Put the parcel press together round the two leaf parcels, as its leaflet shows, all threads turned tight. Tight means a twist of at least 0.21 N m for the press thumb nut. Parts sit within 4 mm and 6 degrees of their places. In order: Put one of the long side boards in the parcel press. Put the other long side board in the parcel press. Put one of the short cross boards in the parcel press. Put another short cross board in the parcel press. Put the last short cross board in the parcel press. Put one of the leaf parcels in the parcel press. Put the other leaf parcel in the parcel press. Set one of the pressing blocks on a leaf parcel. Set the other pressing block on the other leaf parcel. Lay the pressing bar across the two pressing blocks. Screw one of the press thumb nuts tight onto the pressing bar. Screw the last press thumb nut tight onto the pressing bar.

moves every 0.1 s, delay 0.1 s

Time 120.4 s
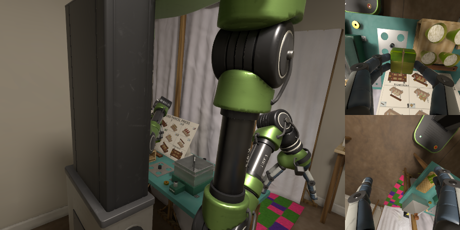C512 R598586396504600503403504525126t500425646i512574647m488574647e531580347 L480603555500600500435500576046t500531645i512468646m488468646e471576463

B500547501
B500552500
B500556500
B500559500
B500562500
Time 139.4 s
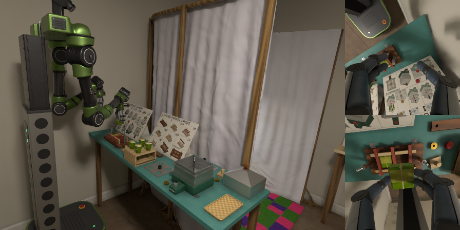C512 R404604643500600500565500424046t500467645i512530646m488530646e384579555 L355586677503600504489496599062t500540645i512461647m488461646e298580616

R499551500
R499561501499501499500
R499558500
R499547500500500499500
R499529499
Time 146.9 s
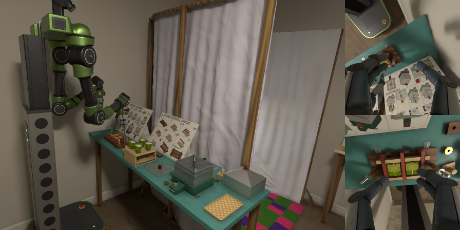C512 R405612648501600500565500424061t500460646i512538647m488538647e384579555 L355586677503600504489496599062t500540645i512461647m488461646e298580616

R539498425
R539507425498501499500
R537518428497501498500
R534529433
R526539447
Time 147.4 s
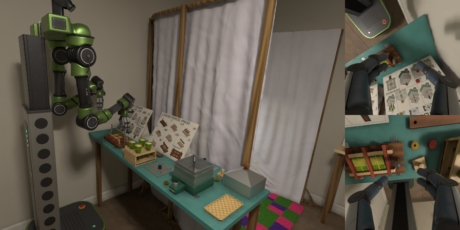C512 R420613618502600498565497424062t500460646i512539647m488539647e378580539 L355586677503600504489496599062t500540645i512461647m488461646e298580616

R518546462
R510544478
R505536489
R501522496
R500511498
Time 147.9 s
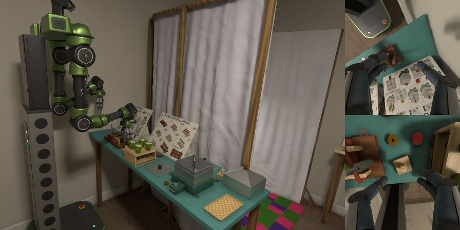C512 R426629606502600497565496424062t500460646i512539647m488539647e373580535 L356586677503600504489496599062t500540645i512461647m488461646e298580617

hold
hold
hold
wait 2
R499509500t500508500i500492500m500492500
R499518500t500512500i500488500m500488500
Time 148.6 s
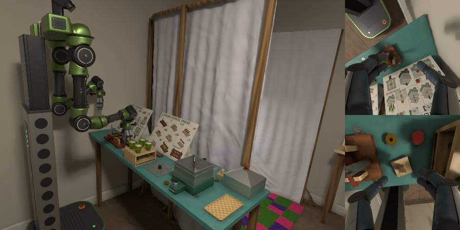C512 R426631606503600497564496424062t500460646i512539647m488539647e373580534 L355586677503600504489496599062t500540645i512461647m488461646e298580617

R499526499t500512500i500488500m500488500
R499528499t500512500i500488500m500487500
R499526499t500512500i500487500m500487500
R499521499t500512500i500487500m500487500
R499513499t500504499i500497499m500498499
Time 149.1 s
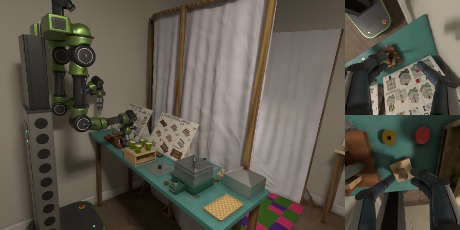C512 R425641606503600497565496424026t500478646i512521647m488520647e373580534 L355586677503600504489496599062t500540645i512461647m488461646e298580617

Rt500508498i500494498m500494498
Rt500504500i500496500m500495500
Rt500506498i500495499m500495499
Rt500512494i500490496m500489496
Rt500520489i500484492m500483492
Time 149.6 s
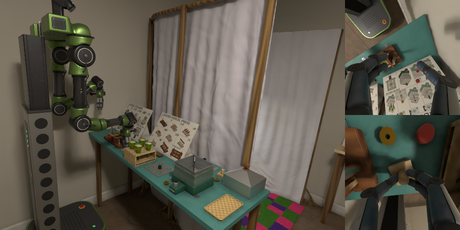C512 R425644605503600497564496424014t500484645i512515647m488515647e373580534 L355586677503600504489496599062t500540645i512461647m488461646e298580617

Rt500520490i500484493
Ri500484493m500484493
R499492500
R499480499
R489465498500501500500
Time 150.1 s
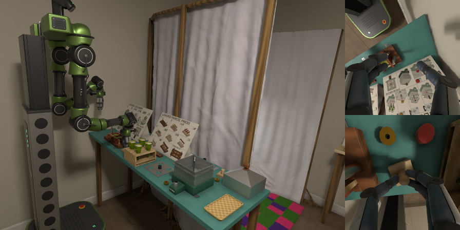C512 R425643606503600497564496424011t500486643i512514646m488514646e373580534 L355586677503600504489496599062t500540645i512461647m488461646e298580617

R473453495500503501500
R453450497500505502500
R437454503500508503500
R435462520500510504500
R444470541500512505500
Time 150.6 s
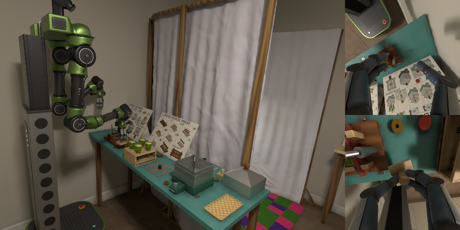C512 R411625606501600497560497420011t500486643i512514646m488514646e368579525 L355586677503600504489496599062t500540645i512461647m488461646e298580617

R464478562500512506500
R485486576500511506500
R502496579500509505500
R513505573500508504500
R514514556
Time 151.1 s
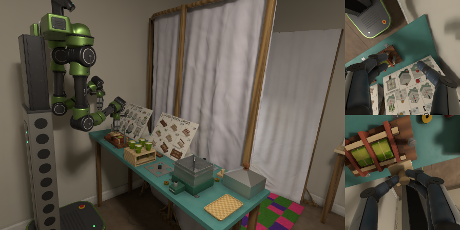C512 R401619632494600496547499412011t500486643i512514646m488514646e379580544 L356586677503600504489496599062t500540645i512461647m488461646e298580617

R510521534501503501500
R505520516
R502514505501501500500
hold
hold
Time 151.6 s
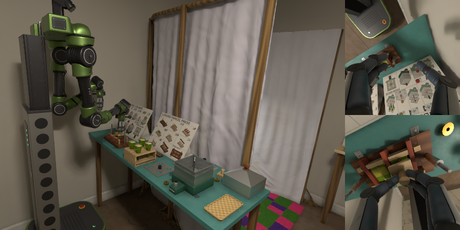C512 R404626643492600496544500410011t500486643i512514646m488514646e382579551 L355586677503600504489496599062t500540645i512461647m488461646e297580616

hold
Rt500518492i500483493m500483492
hold
hold
R500500500499500499500
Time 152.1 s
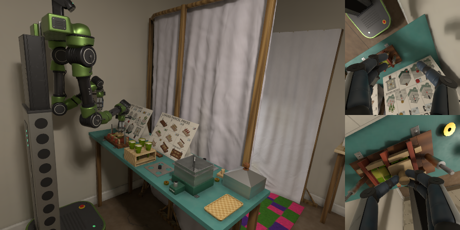C512 R405626643492600497544500410011t500486644i512514646m488514646e382579551 L355586677503600504489496599062t500540645i512461647m488461646e298580616

R500502501497499498500
R500503501
R500505501
R500506499
R500507499
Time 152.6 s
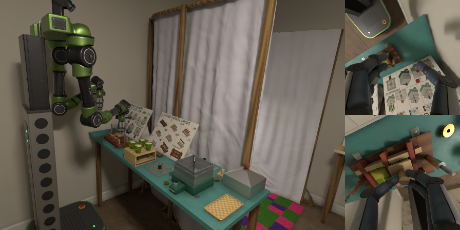C512 R405627644494600494544497410011t500486644i512514646m488514646e383579552 L355586677503600504489496599062t500540645i512461647m488461646e298580616

R502505498
R503503499
R502503499500500497500
R498504500500500494500
R495505499500500492500
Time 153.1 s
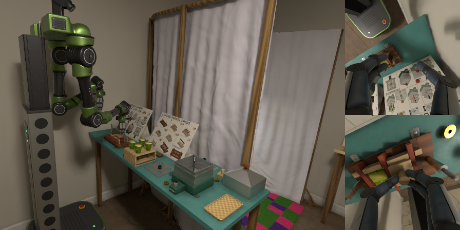C512 R406630644495600494544496410011t500486644i512514646m488514646e383579552 L355586677503600504489496599062t500540645i512461647m488461646e298580616

R494504500500500492500
R495502499
hold
hold
hold
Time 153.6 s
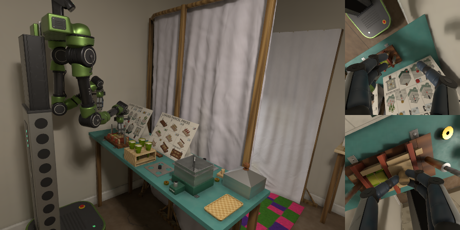C512 R404631644503600493544493410011t500486644i512514646m488514646e381579551 L355586677503600504489496599062t500540645i512461647m488461646e298580616

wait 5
Rt500509497i500491497m500491497 L503501500500502500500
R500499499t500500501i500499500m500499500 L506502502500503500500
Rt500499500i500501500m500501500 L510504504500506500500
R500499500t500498500i500503500m500503500 L514505506500508501500
R500498500t500497499i500504499m500504499 L518507509500510501500
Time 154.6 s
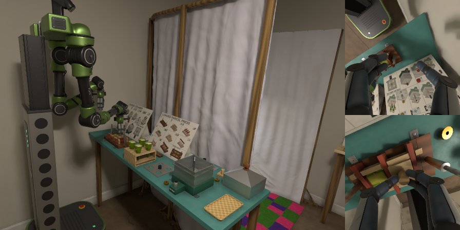C512 R404631644503600493544493410015t500484644i512516646m488515646e381579551 L358587678503600504493497600062t500540645i512461647m488461646e299580617

R500496500t500491500i500509500m500509500 L522508510500512501500
R499487499t500481501i500518500m500519500 L526510512500514501500
R500475497t500475501i500524501m500524501 L529512513500516501500
R506459488501502499500t500481501 L531513515500518500500
R514447476502504499500 L532513515500518500500
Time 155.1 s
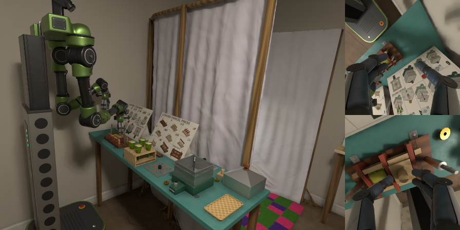C512 R404626644503600493544493410055t500463645i512535647m488536647e381579550 L368591682501600503512497599062t500540645i512461647m488461646e305580622

R523445461503506498500t500496500 L533513516499518500500
R530449448504508498500 L534513515499518501500
R536455439505510497500 L533513515500518501500
R539461434505511497500 L532512515500518500500
R541465431505511497500 L530511514500517500500
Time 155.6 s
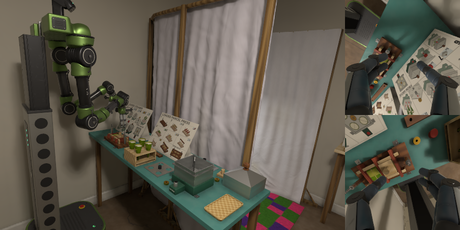C512 R415606626506600499534497406069t500456645i512543647m488542647e377580539 L381597689500600501537499593062t500540645i512461647m488461646e313580627

R541467430505511497500 L528511513500516500500
R541468430505511497500 L525510512500514500500
R540469432505511497500 L522509511500512500500
R537472437504510497500 L518507509500511500500
R532476444504509497500 L515506508500509500500
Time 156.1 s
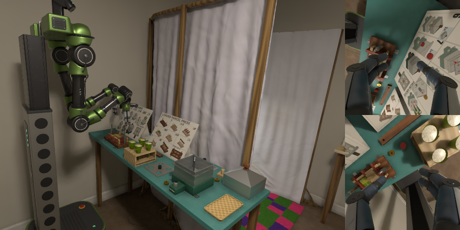C512 R431592599509599506520504402069t500456645i512543647m488542647e369580532 L392601694500600501555500583062t500540645i512461647m488461646e319579632

R526481455503507498500 L512505506500507499500
R519486466502506498500 L509504504499505499500
R512491479
L503500501500502500500
hold
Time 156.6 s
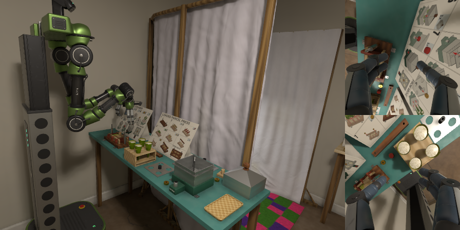C512 R440586584513599510511508401069t500456645i512543647m488542647e368580534 L397603696500600500562500578062t500540645i512461647m488461646e321578634

hold
hold
hold
B500499500
B500496500
B500491500
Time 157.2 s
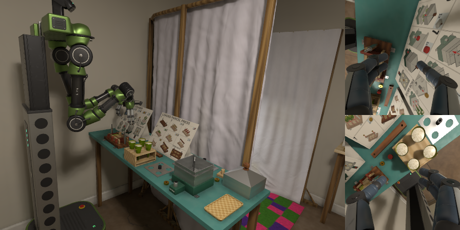C512 R440586583513599509511508401069t500456645i512543647m488542647e368580534 L397603696500600500563500578062t500540645i512461647m488461646e322578633

B500486500
B500482500
B500477500
L500499498 B500473500
B500469500
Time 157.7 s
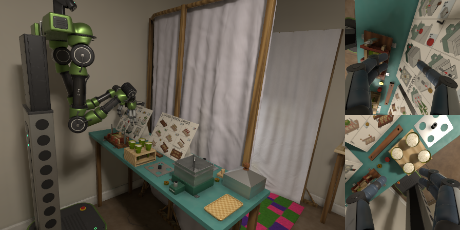C512 R447586576513599509511507401069t500456645i512543647m488542647e376580526 L404603689500600500563500578062t500540645i512461647m488461646e329578625

B500465500
B500461500
B500457500
B500453500
B500450500
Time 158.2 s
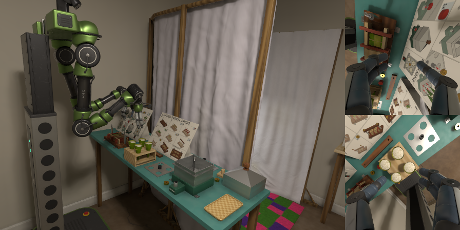C512 R460586560513599509511507401069t500456645i512543647m488542647e390580509 L417603673500600500563500578062t500540645i512461647m488461646e344578608

B500447499
B500444499
B500441500
B500439500
B500436500
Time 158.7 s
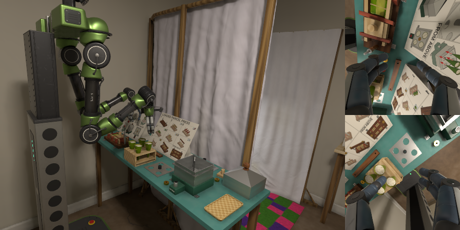C512 R481586536513599509511508401069t500456645i512543647m488542647e411580485 L438603649500600500563500578062t500540645i512461647m488461646e364578585

B500434500
B500433500
B499432500
B499430500
B500429499
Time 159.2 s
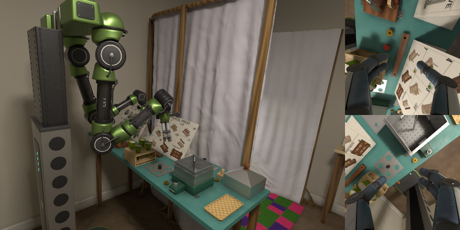C512 R505586508513599509511508401069t500456645i512543647m488542647e435580457 L462603621500600500563500578062t500540645i512461647m488461646e389578556

B500429499
B500429500
B500428500
B500429500
B500430500
